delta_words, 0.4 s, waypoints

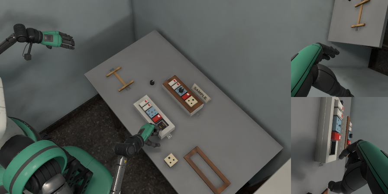R 7 1082 368, 69 72 -2, 5 -2 100, 39, tips 15 10 125, 15 84 126, 6 44 74, -10 40 66, -21 39 59. L -477 987 822, 1 91 42, -100 0 1, 96, tips 15 12 123, 21 -106 124, 4 -106 125, -13 -107 122, -28 -104 102. Base. Camera 1169, -4 88 47, 100 5 0

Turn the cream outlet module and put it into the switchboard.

R right 37 down 14 near 67 tipnear 1 ccw 27 tipright 2 open 1t500500500i501500500m500500500r500500500l500500500 L right 0 B500500500
